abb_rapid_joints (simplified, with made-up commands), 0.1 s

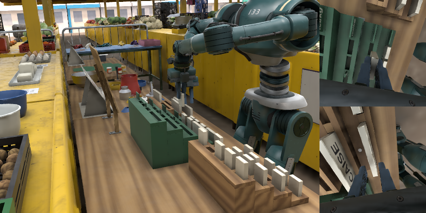R joints 72 84 -112 134 -114 55 -36, 250 -287 90, -1 18 -98, -100 0 1, 25. L joints 86 4 -99 96 -95 71 3, 361 -100 179, -1 -17 -99, -100 0 1, 11. Torso joints 486. Base. Camera 822 1102 516, -28 -92 -29, -95 30 -5
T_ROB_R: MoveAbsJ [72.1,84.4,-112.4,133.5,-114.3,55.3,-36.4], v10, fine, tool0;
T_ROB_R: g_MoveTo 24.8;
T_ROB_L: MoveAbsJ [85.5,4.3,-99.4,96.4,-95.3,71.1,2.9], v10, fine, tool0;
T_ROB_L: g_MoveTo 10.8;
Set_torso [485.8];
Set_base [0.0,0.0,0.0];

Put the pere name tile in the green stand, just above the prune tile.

T_ROB_R: MoveAbsJ [72.1,84.5,-112.3,133.6,-114.2,55.4,-36.4], v10, fine, tool0;
T_ROB_L: MoveAbsJ [81.9,2.0,-102.1,92.2,-98.6,68.1,1.9], v300, fine, tool0;
T_ROB_L: g_MoveTo 0.0;
